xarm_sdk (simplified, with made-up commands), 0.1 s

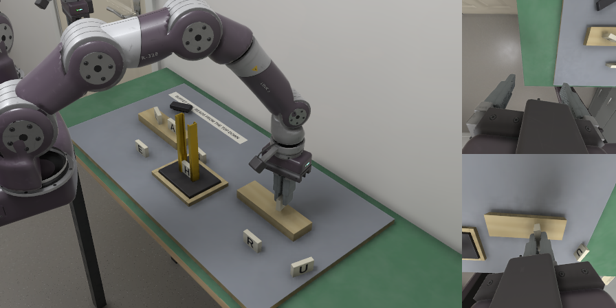R 534 -274 88, 0 0 -100, 42 -91 0, 10. L 323 432 218, 0 0 -100, 0 -100 0, 94. Base. Camera -10 -1009 871, 40 70 -59, 87 -49 0
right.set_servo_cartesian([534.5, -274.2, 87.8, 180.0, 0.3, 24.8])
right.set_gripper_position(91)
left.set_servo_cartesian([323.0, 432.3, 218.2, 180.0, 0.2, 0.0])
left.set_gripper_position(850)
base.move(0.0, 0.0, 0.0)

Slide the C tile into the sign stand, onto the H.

right.set_servo_cartesian([518.1, -240.7, 127.9, 180.2, 0.5, 37.2])
right.set_gripper_position(0)
left.set_servo_cartesian([322.6, 432.5, 218.2, 180.0, 0.0, 0.0])
base.move(-0.1, 0.0, 0.0)
